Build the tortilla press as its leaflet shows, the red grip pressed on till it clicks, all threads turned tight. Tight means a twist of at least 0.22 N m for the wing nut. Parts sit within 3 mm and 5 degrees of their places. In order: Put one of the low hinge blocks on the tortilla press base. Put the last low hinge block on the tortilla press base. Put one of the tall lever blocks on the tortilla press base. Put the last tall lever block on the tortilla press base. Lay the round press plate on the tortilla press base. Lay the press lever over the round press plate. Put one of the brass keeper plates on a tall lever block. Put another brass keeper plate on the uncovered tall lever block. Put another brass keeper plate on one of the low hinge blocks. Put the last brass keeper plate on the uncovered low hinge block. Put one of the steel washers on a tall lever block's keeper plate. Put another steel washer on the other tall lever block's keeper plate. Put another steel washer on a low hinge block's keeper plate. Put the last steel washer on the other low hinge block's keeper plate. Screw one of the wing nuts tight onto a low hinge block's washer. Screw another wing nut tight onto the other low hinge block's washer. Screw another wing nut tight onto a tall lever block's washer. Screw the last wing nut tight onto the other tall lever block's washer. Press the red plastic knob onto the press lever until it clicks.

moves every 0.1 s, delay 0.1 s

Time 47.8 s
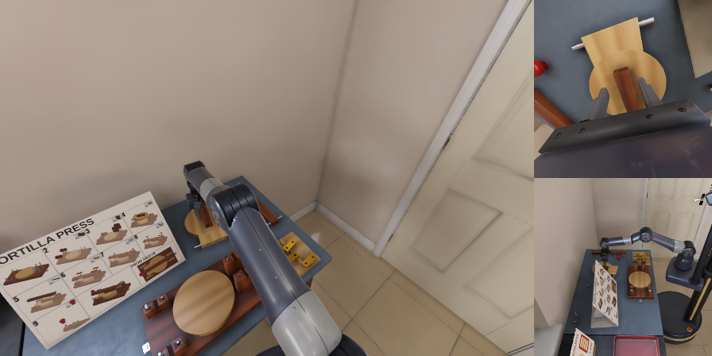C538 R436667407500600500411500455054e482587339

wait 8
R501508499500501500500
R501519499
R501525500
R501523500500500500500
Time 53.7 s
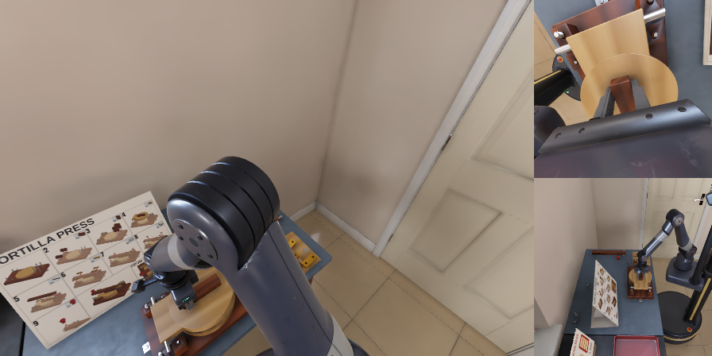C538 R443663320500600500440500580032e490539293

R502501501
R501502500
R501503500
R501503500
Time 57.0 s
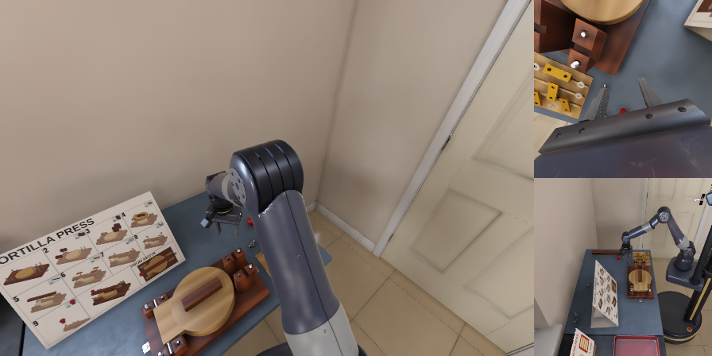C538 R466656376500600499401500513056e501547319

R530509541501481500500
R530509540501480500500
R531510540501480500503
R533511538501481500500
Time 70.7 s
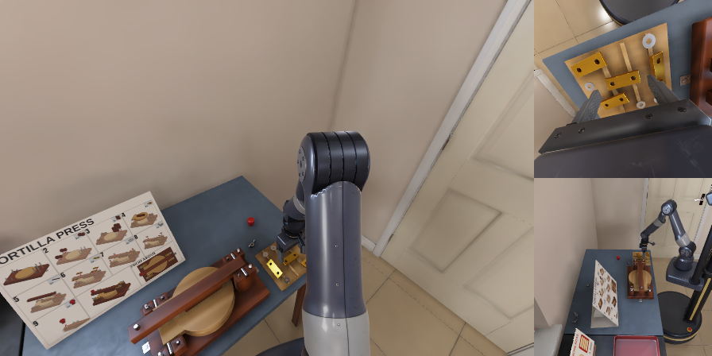C538 R523675365500600500418501442085e526544322

R500514499
R500516500500501501500
R501515500
R501512500500500500500
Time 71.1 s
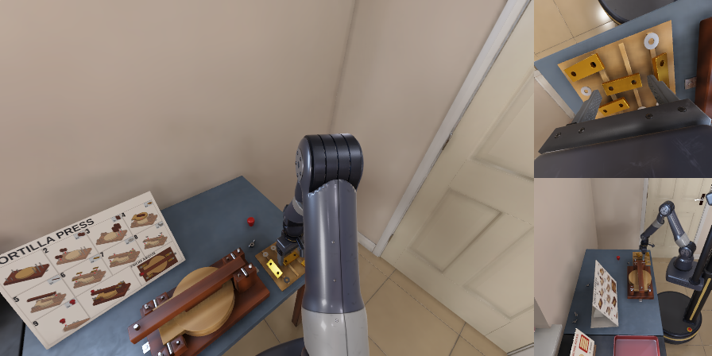C538 R523680365500600500418500443085e526547326

R500508499
R500503499
hold
R501499499500500500474
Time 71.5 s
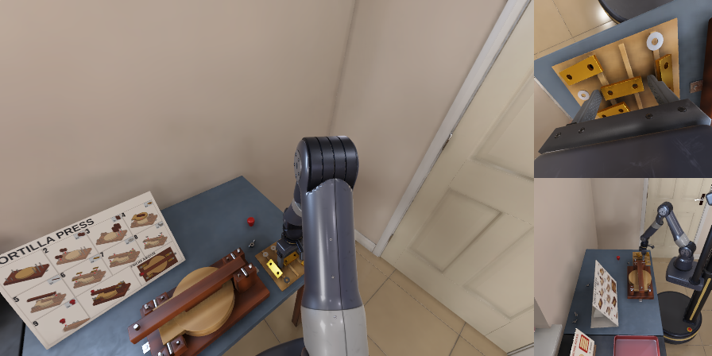C538 R523684365500600500418500443085e526549329

hold
hold
hold
hold
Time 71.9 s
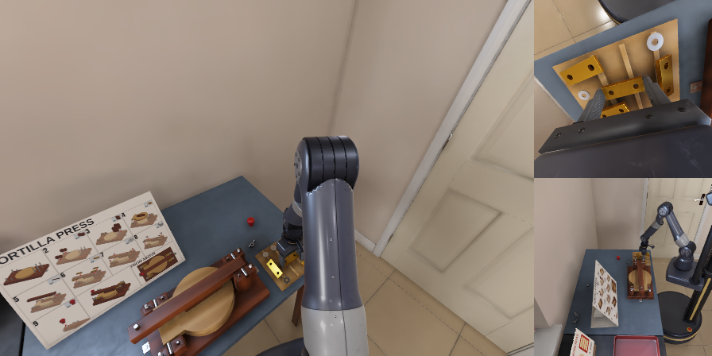C538 R523683365500600500418500443069e526549329

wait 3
R499490497
R497480492
R493471484
R489466476
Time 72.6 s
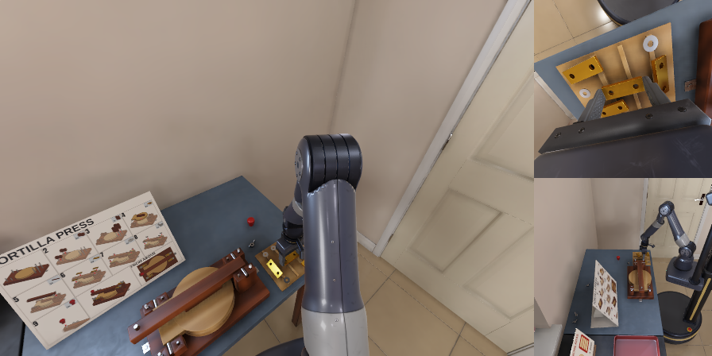C538 R523679364500600500418500443069e526546325

R484464471500499500500
R480466469
R476469471499499500500
R472471473
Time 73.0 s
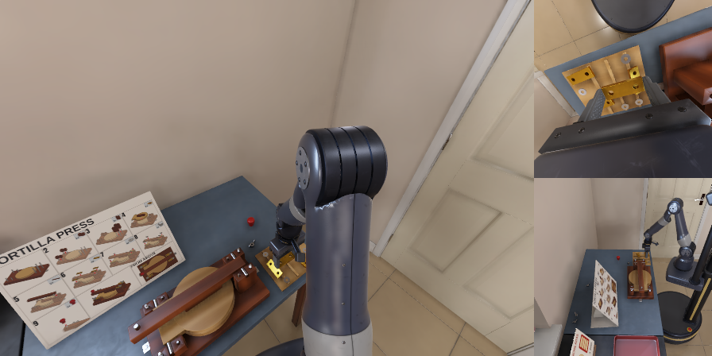C538 R517666354500600501418501442069e523535307

R467473477499499501500
R463475480500499501500
R459480484
R457485489499499501500
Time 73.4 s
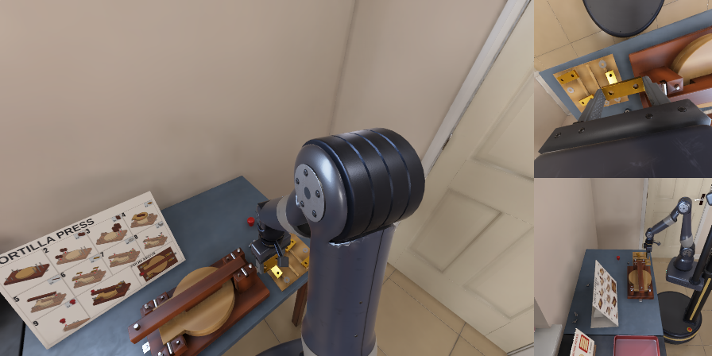C538 R502653342500600501419501441069e521530291

R460494495
R468504498
R481509500500499500500
R493508501
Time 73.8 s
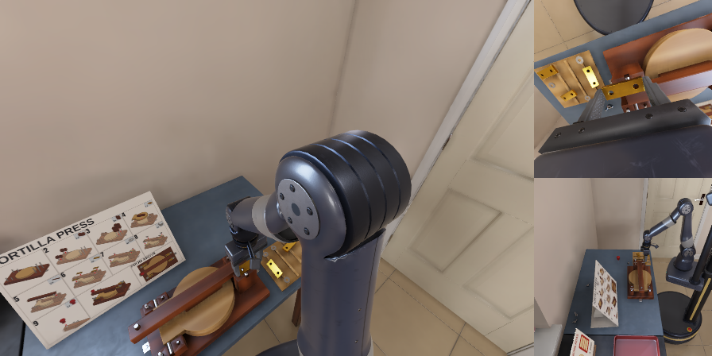C538 R485650339500600500420500441069e516530290

R499504500
hold
hold
hold
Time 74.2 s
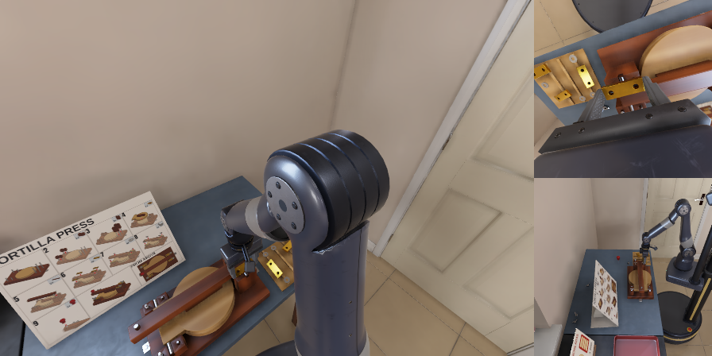C538 R483652339500600500420500440069e514531292

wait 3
R501501501
R501502501
R501504501
R501505500
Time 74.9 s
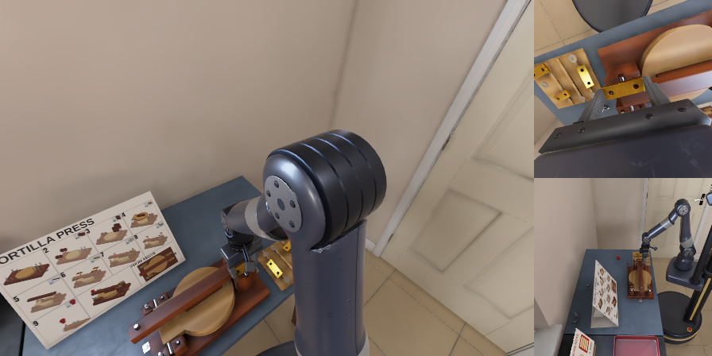C538 R483653339500600500420500440069e514531293

R501505500
R501505500
R501505499
R501505499
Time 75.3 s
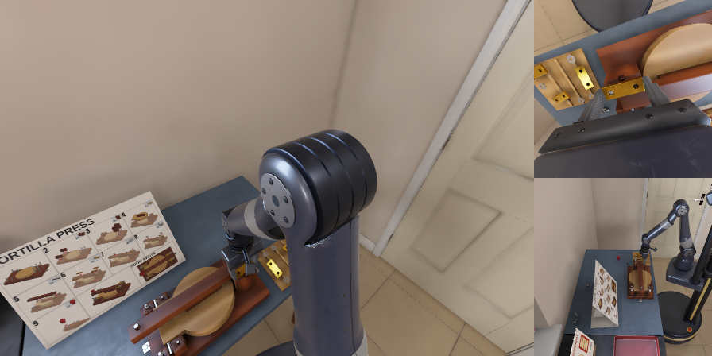C538 R483656339500600500420500440069e513532295

R500505500
R501505500
hold
hold
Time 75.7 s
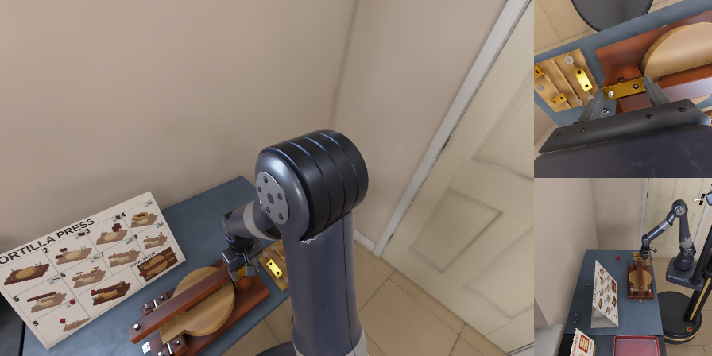C538 R483658339500600500420500440069e512533297

hold
R501501500500500500510
R501501500500500500509
hold
hold
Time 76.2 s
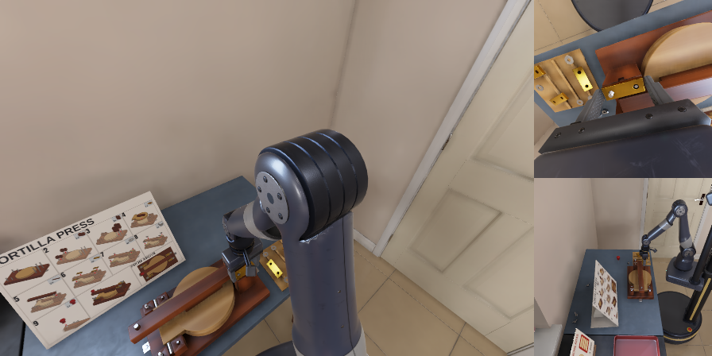C538 R483658339500600500420500440078e512533297

R501497499
R503488499
R508479499
R524481500500499500503
